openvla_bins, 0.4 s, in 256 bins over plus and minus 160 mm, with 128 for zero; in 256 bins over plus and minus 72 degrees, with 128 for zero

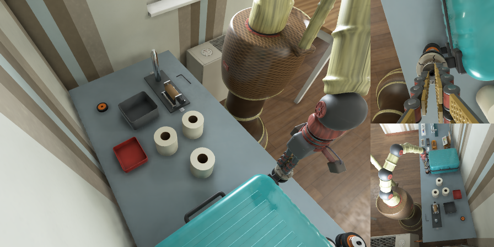R 318 129 645, 2 56 83, -92 34 -21, 8. Base. Camera 828, -2 -56 -83

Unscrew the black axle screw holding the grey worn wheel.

125 131 126 127 77 54 1 128 128 128
